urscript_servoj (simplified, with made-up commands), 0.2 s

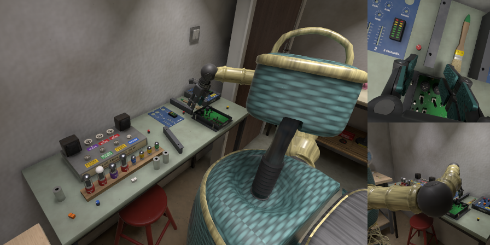R joints 120 66 67 110 92 74 34, 745 -377 89, 32 5 -94, 17 -99 0, 52. Torso joints 484. Base. Camera -89 347 741, 64 -50 -59, -59 -81 5
servoj([2.0919, 1.1472, 1.1624, 1.9230, 1.6005, 1.2896, 0.5918])
rq_move(136)
set_torso([0.484])
set_base([0.000, 0.000, 0.0000])

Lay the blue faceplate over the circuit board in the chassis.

servoj([2.0417, 1.0648, 1.1865, 1.8926, 1.5883, 1.2549, 0.6504])
set_base([0.000, 0.000, 0.0002])
